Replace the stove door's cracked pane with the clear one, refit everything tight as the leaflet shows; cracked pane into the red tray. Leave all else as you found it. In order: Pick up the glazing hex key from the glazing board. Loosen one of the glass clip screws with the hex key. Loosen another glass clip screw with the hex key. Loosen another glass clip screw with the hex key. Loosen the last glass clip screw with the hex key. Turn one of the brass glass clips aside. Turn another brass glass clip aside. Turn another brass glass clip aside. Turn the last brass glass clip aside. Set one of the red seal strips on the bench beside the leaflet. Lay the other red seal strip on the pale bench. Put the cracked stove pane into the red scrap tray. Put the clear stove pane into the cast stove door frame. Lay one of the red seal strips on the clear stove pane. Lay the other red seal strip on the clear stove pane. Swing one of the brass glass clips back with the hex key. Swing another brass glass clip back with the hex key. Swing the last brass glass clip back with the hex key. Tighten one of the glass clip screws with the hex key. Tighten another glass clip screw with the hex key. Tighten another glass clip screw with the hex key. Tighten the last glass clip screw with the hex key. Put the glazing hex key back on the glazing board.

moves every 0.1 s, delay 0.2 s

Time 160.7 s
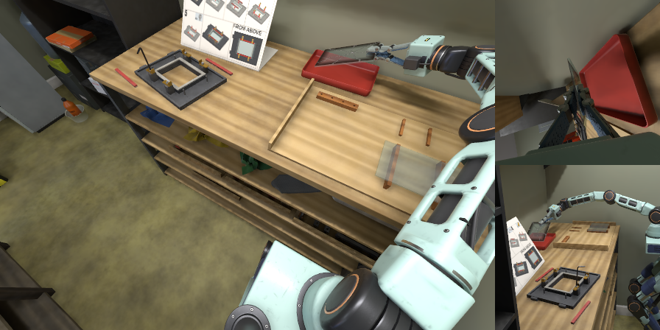C557 R612599433446533578531593482004e602565305 E530558

hold
hold
R487512504500500502500
R476523508500501502500
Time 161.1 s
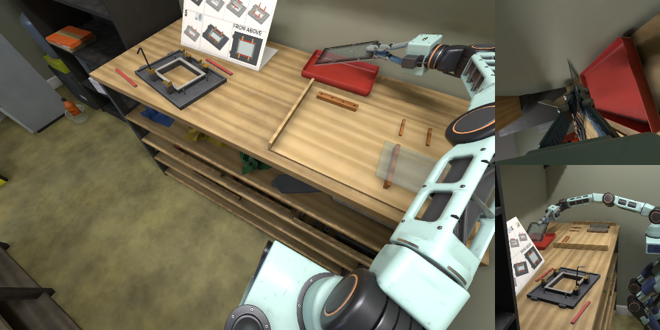C557 R613598433447533578532593483004e602565305 E530558

R477525508
R489516504
R496510501
R497506501
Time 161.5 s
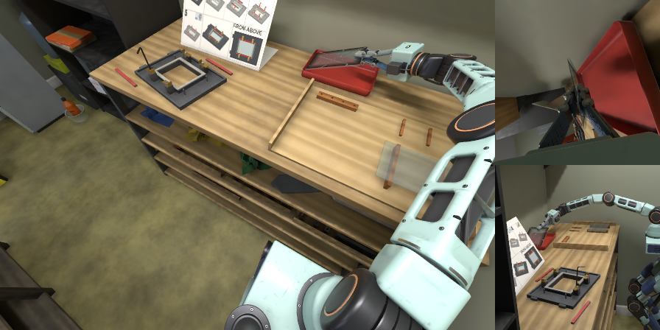C557 R605607436448532579531593482004e601564306 E530558

R498503500
R498502500499500499539
hold
hold
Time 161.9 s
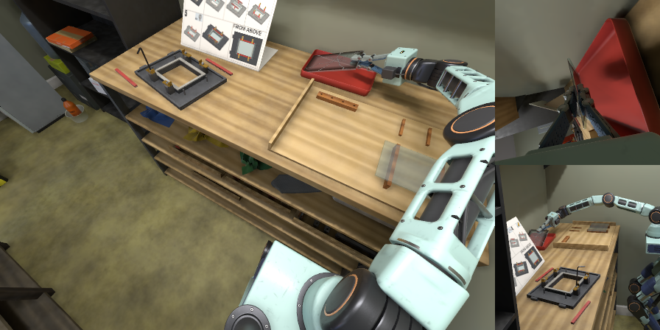C557 R604609437447531579530594483004e601565306 E530558

hold
hold
hold
R501501500499500499500
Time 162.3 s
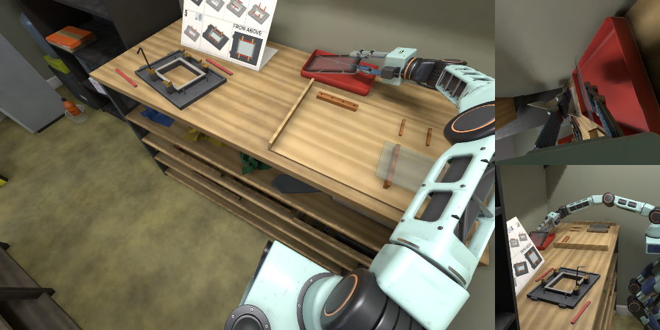C557 R604609437448533579531593482045e601565306 E530558

R502512499496500493500
R503522498493500487500
R501517498492500485500
R500505500492500486500
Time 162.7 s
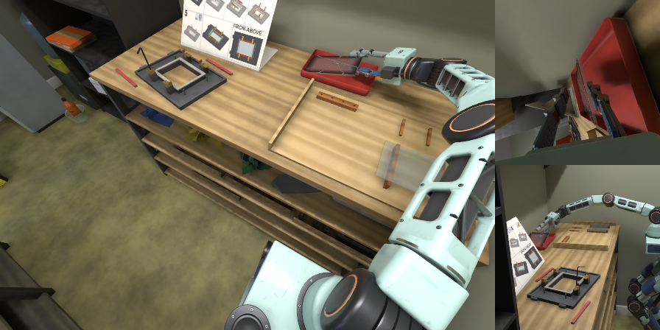C557 R604613437450539577537590478045e599563307 E530558

R500499500493500486500
R501499499493500487500
R503500498494500489500
R506499497495501491500
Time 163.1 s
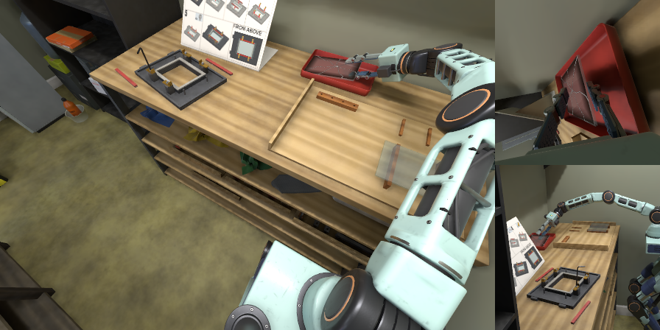C557 R604616436460557572555578469045e593556310 E530558

R507500496496501493500
R507499496496500493500
R505501497496500494500
R504500498496500494500
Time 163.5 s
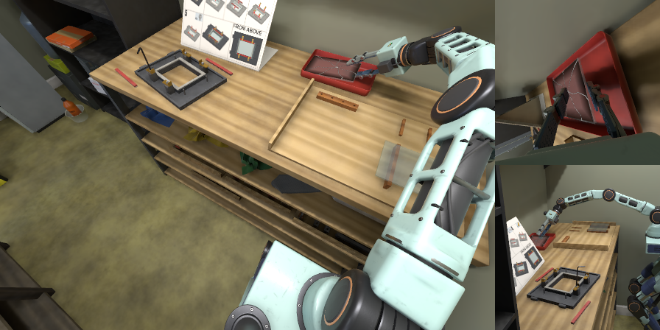C557 R607616435468567567564568463045e589553311 E530558

R503500498497500494500
R501500499497500494500
R501500500497500493500
R500501500497500494500
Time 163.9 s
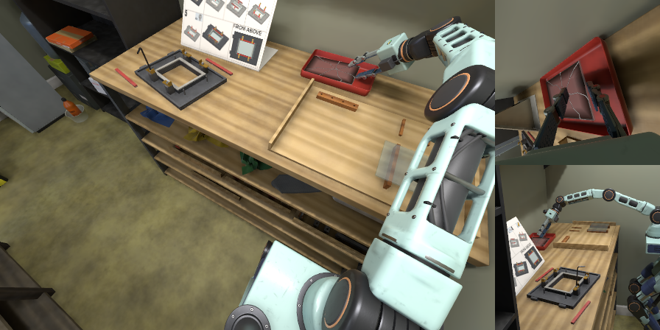C557 R608616434474573563570560460045e586552313 E530558

R500501500497500495500
R500501500497500496500
R500501500
R500501500500500499500
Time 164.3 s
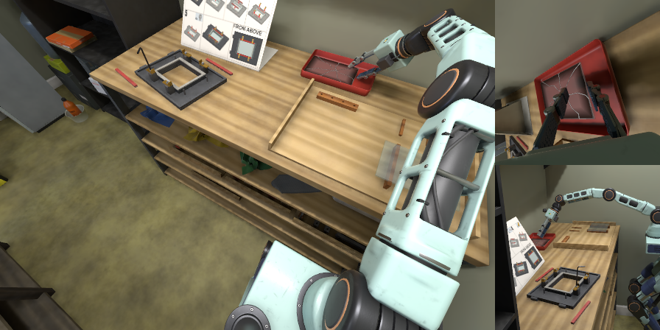C557 R608616434480578560574552458045e583552315 E530558

hold
hold
R500479500
R500461497499500499515
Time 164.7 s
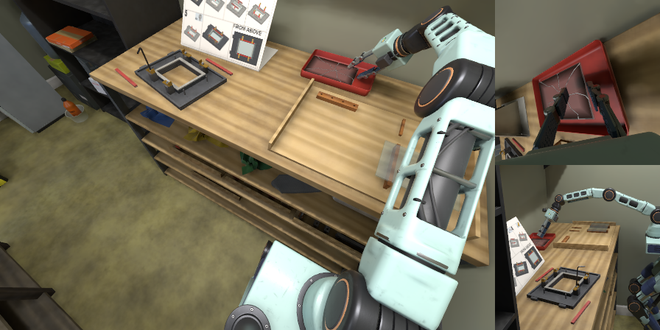C557 R608616434482578559575550457045e582551314 E530558

R495468482494501492500
R492491467489503485500
R489499456487504480500
R490500449485504478500
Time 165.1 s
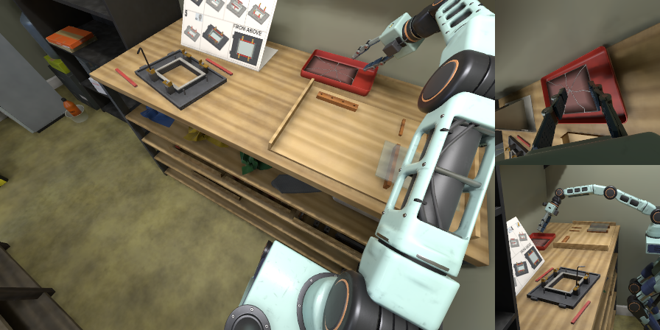C557 R607606429489583555578542454060e575538311 E530558

R489499444482504476500
R488499444480505476500
R487499443479505476500
R488500443478504477500
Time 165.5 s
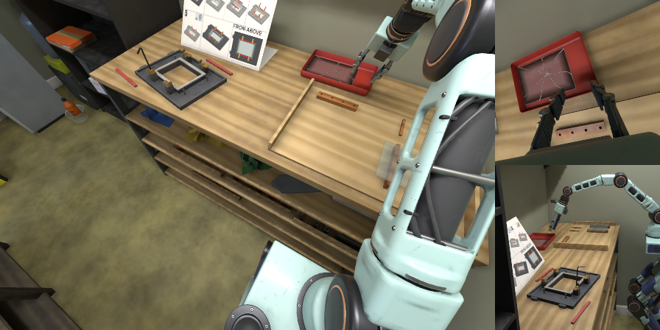C557 R602605408520591535583504444060e553521303 E530558

R488499443478505477500
R488499445478505478500e456503500
R487498444476505478500
R487498444476506479500
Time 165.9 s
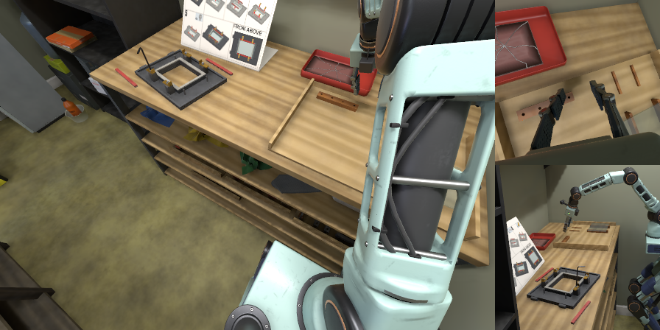C557 R596605384551586506573461445060e533517300 E530558

R487498445476507480500
R487498445476507481500
R486498445475508481500
R486498444475508481500
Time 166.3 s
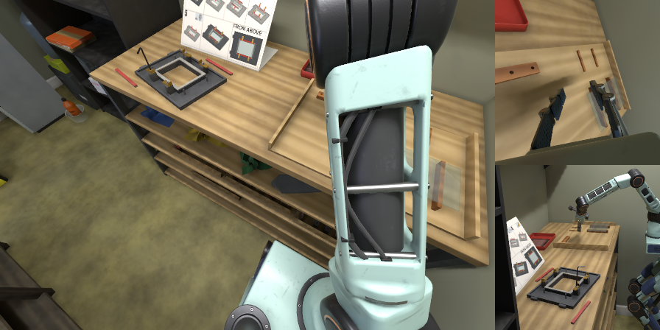C557 R591604360572565476553426459060e519521301 E530558

R488498456480507485500
R493499476489504492500
hold
hold
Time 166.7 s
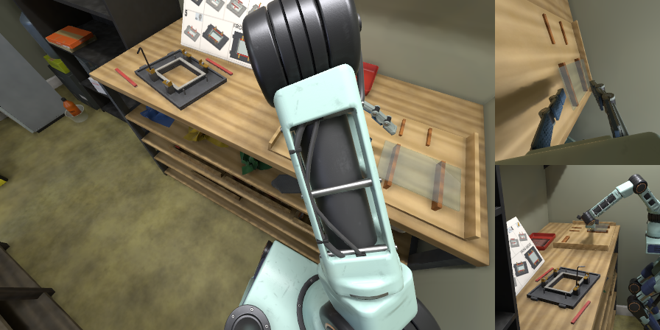C557 R585603340581535453530407481060e510528303 E530558

R500500500499501500500
R500500500
hold
hold
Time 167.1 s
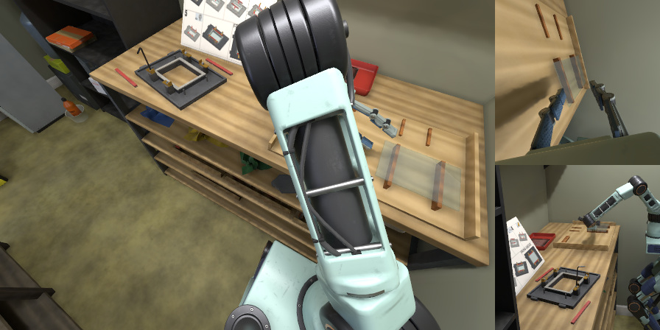C557 R585603339581534452529406482060e510528304 E530558

R511515494
R521527488500499500500
R523524487
R519513488
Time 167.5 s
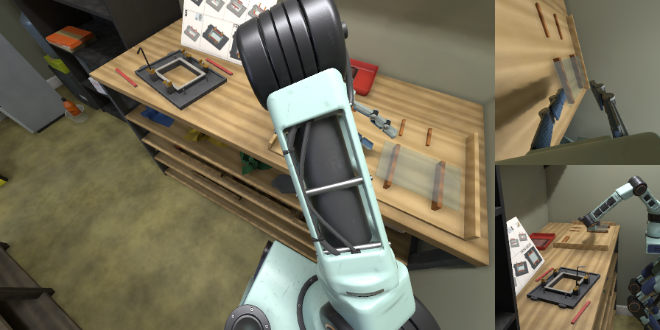C557 R588607337581534451529406483060e511530306 E530558

R516507491
R513505493
R508503496
R504500497500500500497
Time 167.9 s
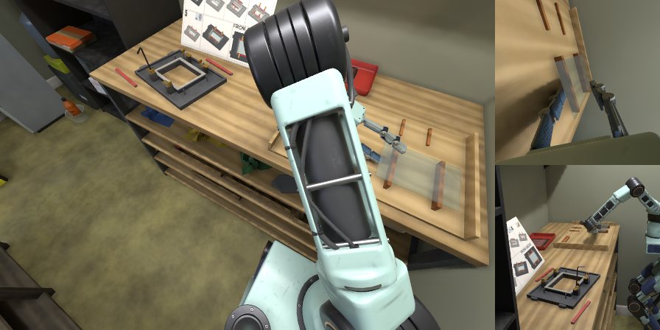C557 R596613333581534452529406483060e513531307 E530558

R502497498
R500494499500500500484
R499491500
R499490501500500500476
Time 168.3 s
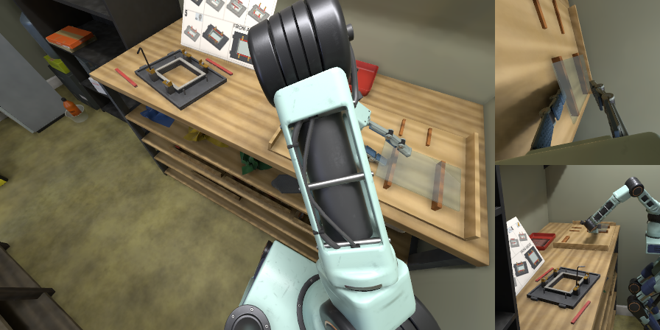C557 R598613332581534452529406483055e513530306 E530558

R500490501
R500490500500500500475
R501491499
R501493499500500500491
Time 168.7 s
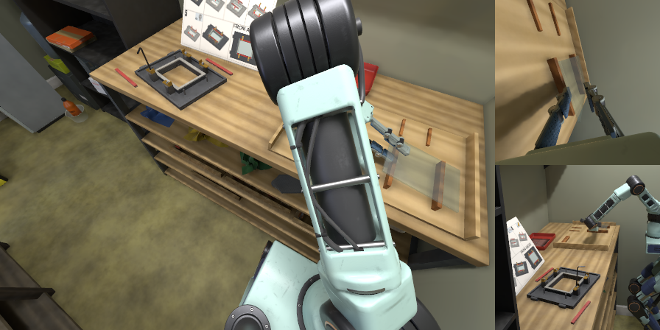C557 R598609332581534452529406483025e514527304 E530558

R501496500
R501498500
hold
R501499500500500500488
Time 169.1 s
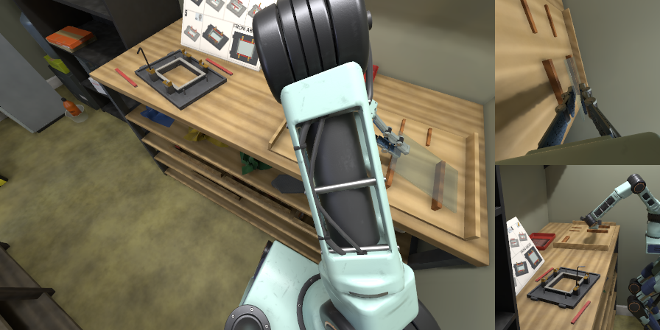C557 R598606332581534452530406483012e514526303 E530558

hold
hold
R499500500
hold
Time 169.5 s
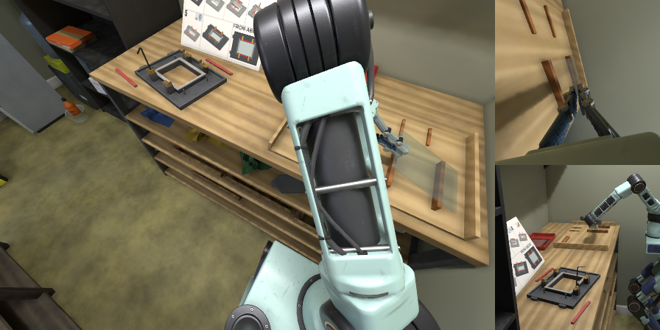C557 R599606332581534452529406483004e514526303 E530558

hold
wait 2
Re507497500
Re518493500
R500500500e525491500
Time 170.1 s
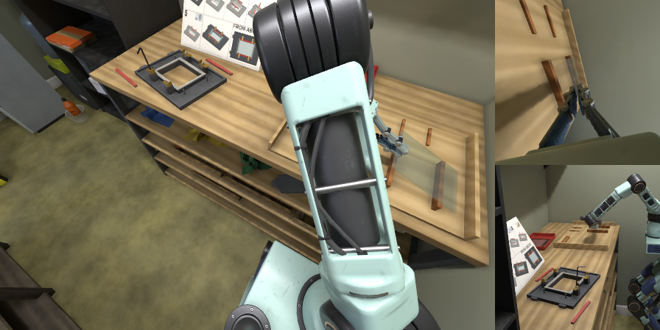C557 R599606332581534452529406483004e515525303 E530558

Re526491500
Re526492500
Re525494500
Re524495500
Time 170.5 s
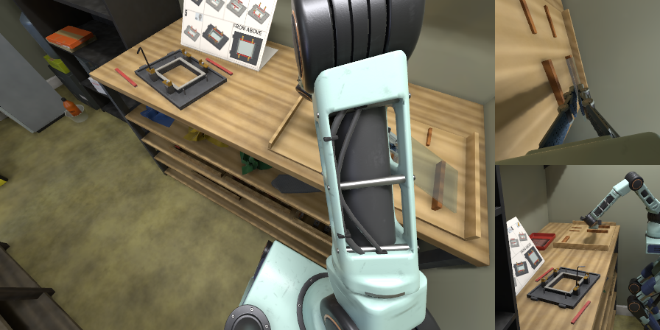C557 R598606332581534452529406483004e526522303 E530558

R500494500e522494498
R500476500e514488489
R500459501505501500500
R498449503520504500500
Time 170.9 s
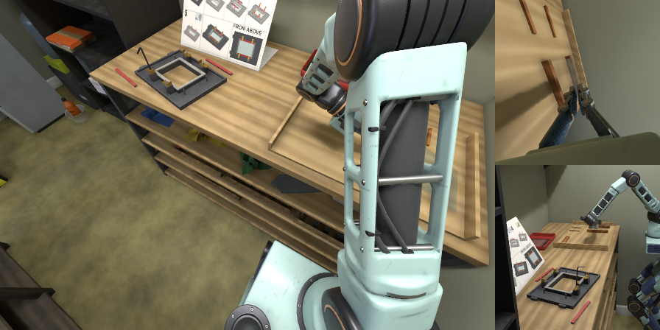C557 R598605331581535452530406482004e534518300 E530558

R497448506533508500500
R497450509538511502500
R497454510538513503500
R498458509536516504500
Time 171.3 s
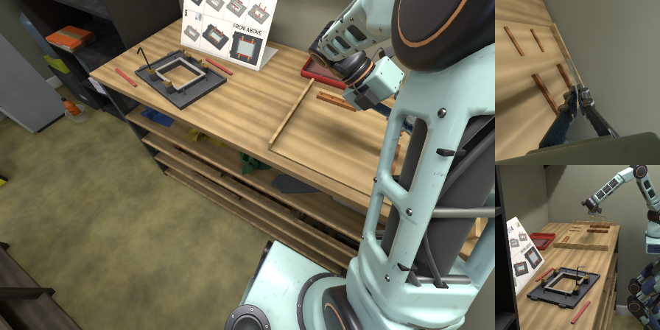C557 R598583334576553461529420448004e538504280 E530558

R497461509535518506500
R497465510534519508500
R497467510533521510500
R497472509531522511500
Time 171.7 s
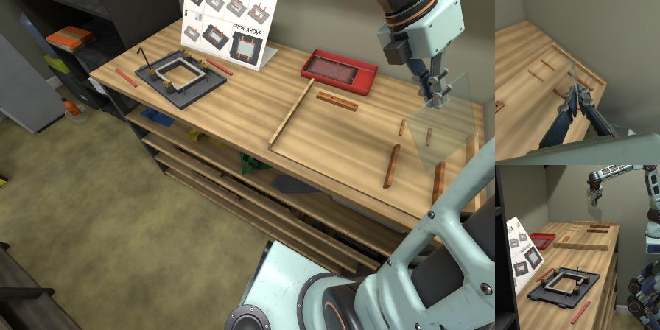C557 R596565338562576480516463408004e541498264 E530558

R496476510529524513500
R496478510527525515500
R497481510525525517500
R497485509523526519500
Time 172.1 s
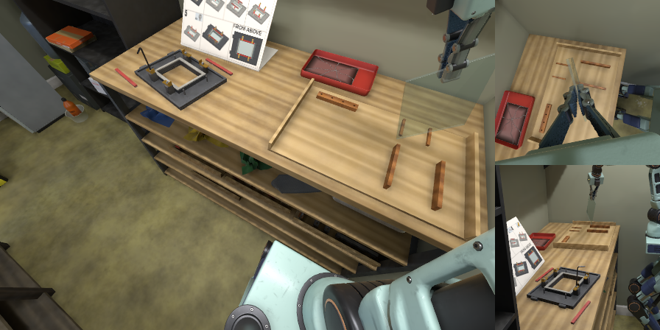C557 R595554342541591502484509402004e544497256 E530558

R496487509521527521500
R496491509518527523500
R496494510517528525500
R497498510514528527500
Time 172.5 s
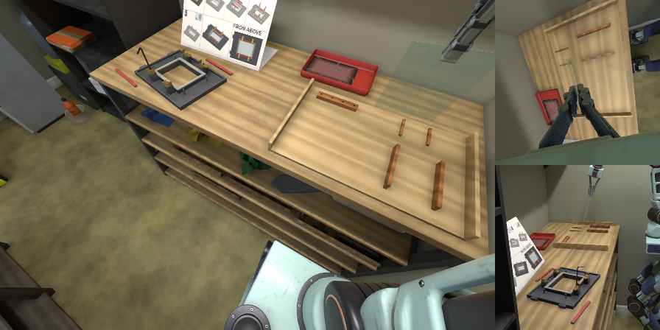C557 R593548346515596523442527423004e546496252 E530558

R496501509511527528500
R496505510509525530500
R496508509507524531500
R497511509504524533500
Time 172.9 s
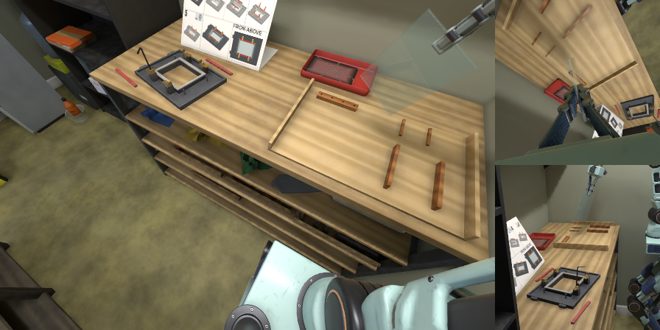C557 R592548350488590541409507459004e548496252 E530558

R496515509502522534500
R496518509500519535500
R497522509498518537500
R498526509495516538500
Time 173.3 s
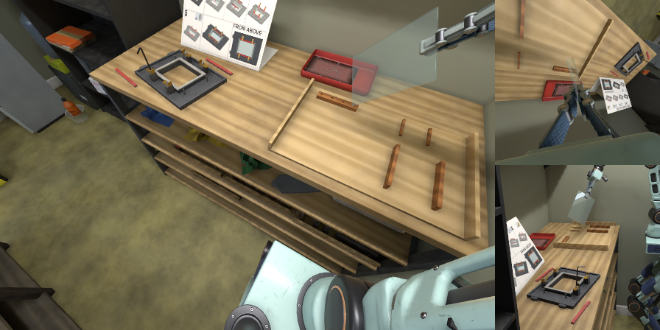C557 R590554355462574555408461491004e552498258 E530558

R497529509494514538500
R496532509492512538500
R497529507492509533500
R499516504495505519500
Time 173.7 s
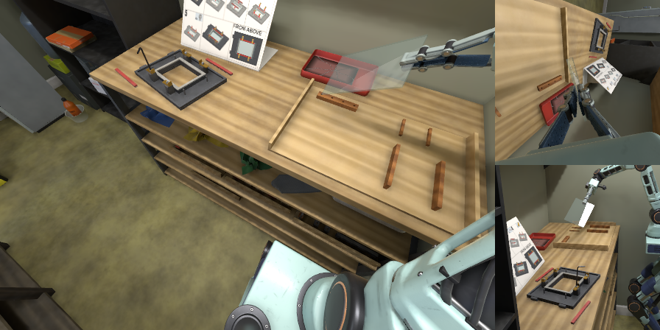C557 R589566358440550563446417513004e562504273 E530558

hold
hold
hold
R500500500
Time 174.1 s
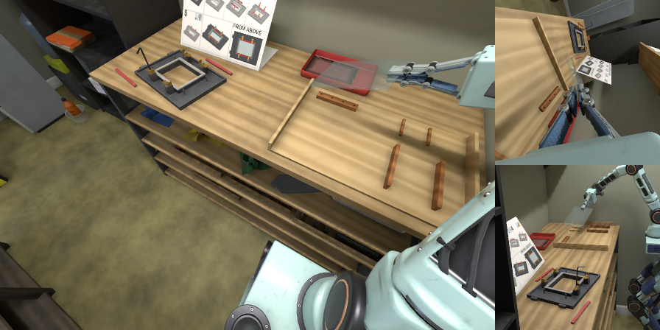C557 R589572360433539564467408522004e566507277 E530558

B500501500
B500504500
B499506500
B499509500
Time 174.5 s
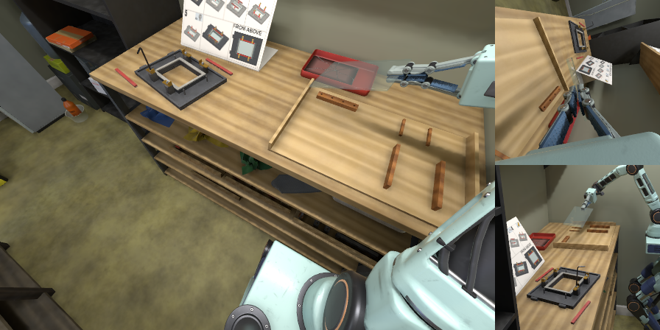C557 R589572360433539564467408522004e565507278 E530558

B499511500
B499513500
R500499500501500501500 B498515500
B498517500
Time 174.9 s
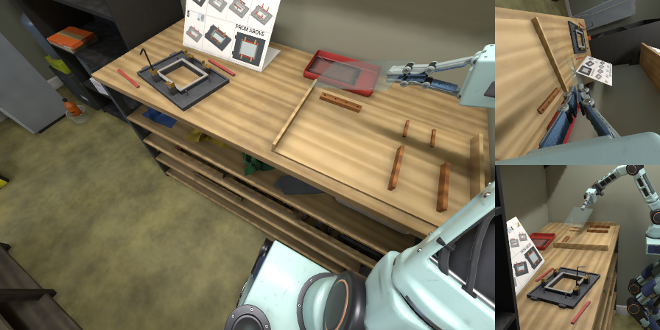C557 R589572360433539564467408522004e565507278 E530558

R499499499502500501500 B498519500
B498521500
B498523499
B497525499
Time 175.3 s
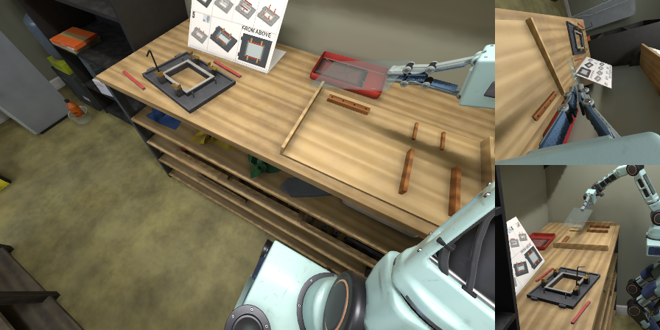C557 R588572360433538564468408521004e564507278 E530558

B497527500
B497529500
B497531500
R500499500 B497532500
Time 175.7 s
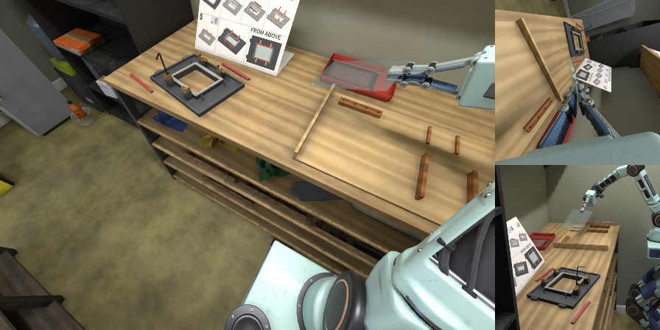C557 R588572360433538564467408521004e564507278 E530558

B497533500
B496534500
B496536500
B496537499
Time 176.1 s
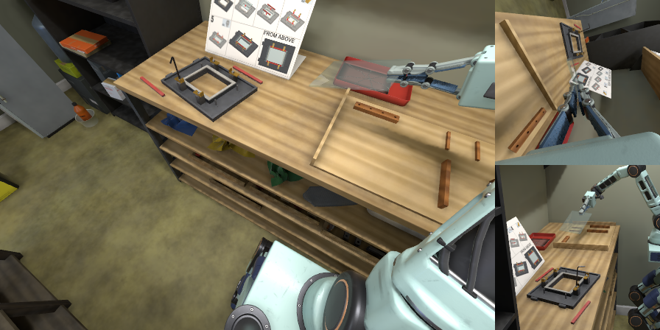C557 R588572360433538564467408521004e564507278 E530558

B496538499
B496538500
B496539500
B496540500
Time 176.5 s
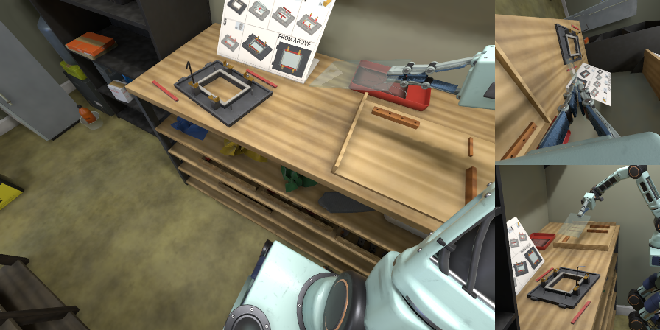C557 R588572360433538564467408521004e564507278 E530558

B496540500
B496540500
R501499499501500502500 B496541499
B496541499
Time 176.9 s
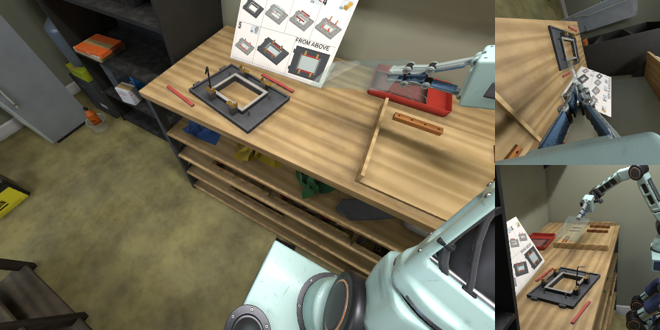C557 R588572360433538564467408521004e564507278 E530558

B496540500
B496540500
B496540500
B496540500
